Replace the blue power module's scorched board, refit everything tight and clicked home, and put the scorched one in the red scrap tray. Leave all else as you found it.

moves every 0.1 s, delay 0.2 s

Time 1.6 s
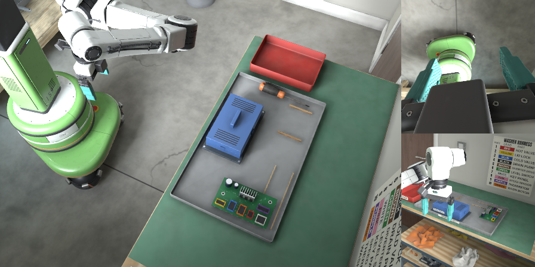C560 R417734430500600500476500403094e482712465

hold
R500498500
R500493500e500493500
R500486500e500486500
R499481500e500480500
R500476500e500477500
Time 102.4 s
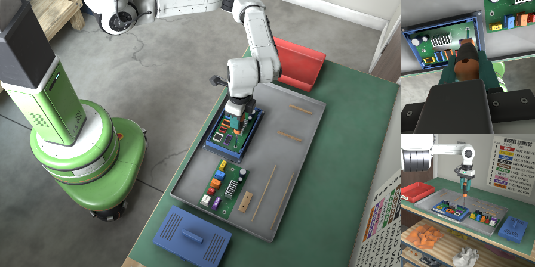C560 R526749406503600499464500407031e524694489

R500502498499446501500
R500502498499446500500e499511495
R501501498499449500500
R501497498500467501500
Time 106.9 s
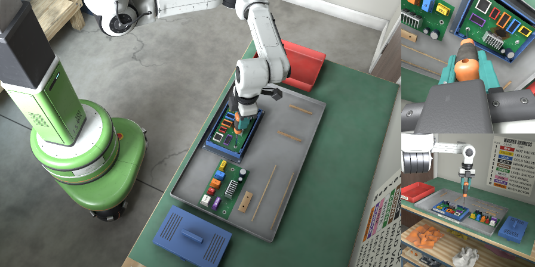C560 R529749406497600499469501595031e524690488

R497502501501446500500
R497502501500446501500e499504501
R497502501500445501500
R497502501500445501500
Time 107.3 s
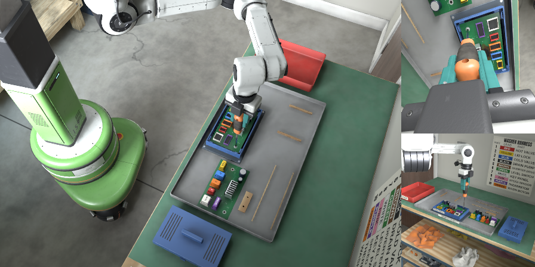C560 R528749406499600497411501546031e523692490

R497502500500445501500
R497502499500445501500e500506498
R497502499500446501500
R497502498500446501500
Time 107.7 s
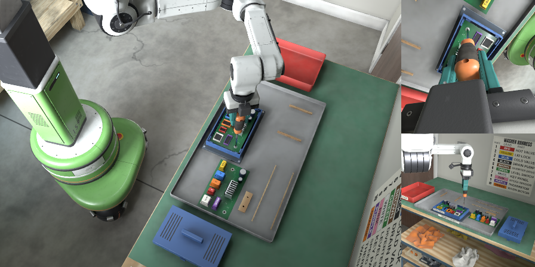C560 R527749406501600497405500469031e523694491

R497502498500445501500e501506493
R498502497500445501500
R498502497500445501500
R499502497500445501500e501509492
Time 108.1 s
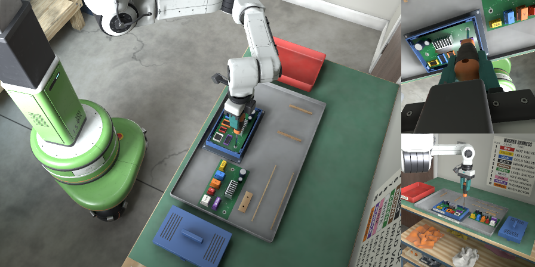C560 R526749406503600499455500411031e523696489

R500502498500446501500
R500502498499446501500
R500502498499445500500e501500496
R501501498500449500500e503490496
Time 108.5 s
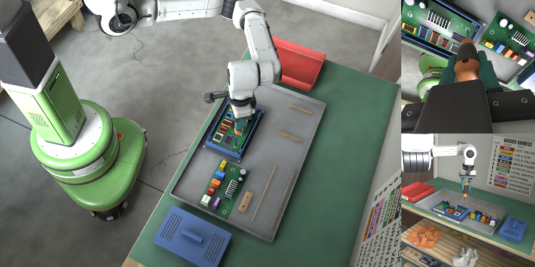C560 R526749405503600501531500405031e524699486

R501497498500467501500
R500493499500489501500
R499493500499511500500
R499497501499527500500e500492503
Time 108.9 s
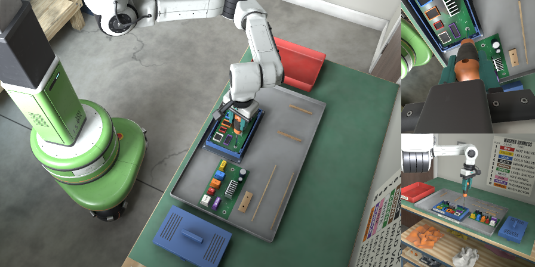C560 R527748404502600503578501437031e525698485

R498500502500542500500
R498500503500552500500
R499499503500557500500e499492505
R499499503500559500500
